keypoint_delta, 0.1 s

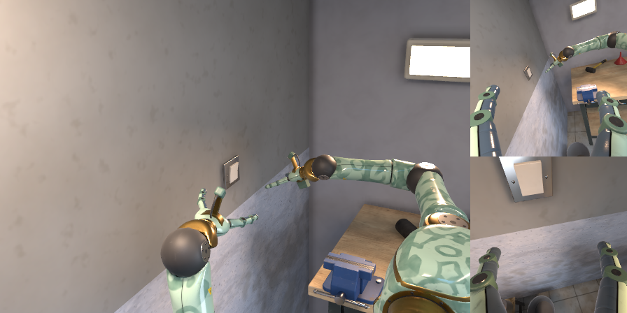R 95 572 1243, -67 45 58, 65 0 76, 83, tips 0 -50 96, 0 49 97. L -33 366 707, 32 9 94, 86 38 -33, 83, tips 0 50 96, 0 -49 97. Camera 1815, -2 37 93, 100 6 0

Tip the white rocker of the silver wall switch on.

done
